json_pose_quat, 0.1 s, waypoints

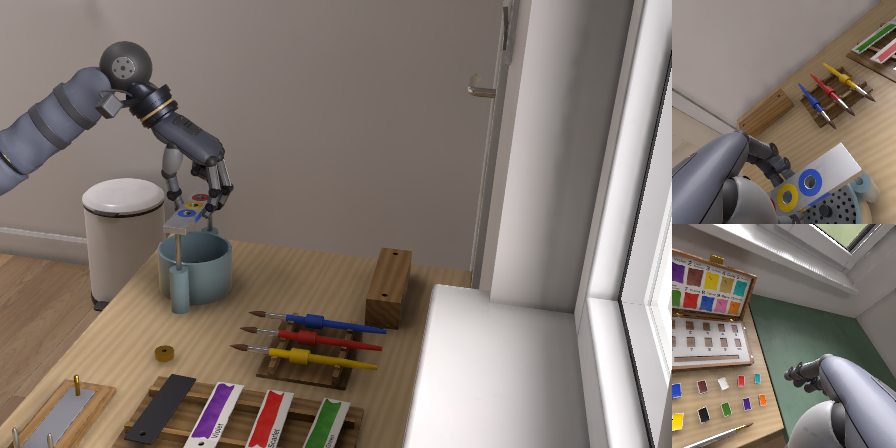R 437 61 1019, 0 0 -100, 100 0 0, 96, tips 15 -12 123, 21 106 124, 4 106 125, -13 107 122, -28 104 102. L 28 622 901, 0 0 -100, -72 -69 0, 29, tips 15 -23 124, 24 -66 125, 7 -66 125, -10 -42 56, -22 -42 51. Base. Camera 1062 119 1411, -73 54 -42, 58 82 4
{"right": {"position": [0.437, 0.061, 1.019], "rotation": [0.000, 0.707, 0.707, 0.000], "gripper": 0.096, "thumb": [0.015, -0.012, 0.123], "index": [0.021, 0.106, 0.124], "middle": [0.004, 0.106, 0.125], "ring": [-0.013, 0.107, 0.122], "little": [-0.028, 0.104, 0.102]}, "left": {"position": [0.028, 0.622, 0.901], "rotation": [0.002, 0.919, -0.394, 0.000], "gripper": 0.029, "thumb": [0.015, -0.023, 0.124], "index": [0.024, -0.066, 0.125], "middle": [0.007, -0.066, 0.125], "ring": [-0.010, -0.042, 0.056], "little": [-0.022, -0.042, 0.051]}, "base": [0.000, 0.000, 0.000]}

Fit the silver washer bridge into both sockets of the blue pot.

{"right": {"position": [0.437, 0.060, 1.019]}, "left": {"position": [0.029, 0.621, 0.899], "rotation": [-0.002, 0.919, -0.395, 0.005], "gripper": 0.014, "thumb": [0.017, -0.044, 0.119], "index": [0.023, -0.055, 0.122], "middle": [0.006, -0.055, 0.121], "ring": [-0.010, -0.043, 0.056], "little": [-0.021, -0.041, 0.052]}, "base": [0.000, 0.000, 0.001]}
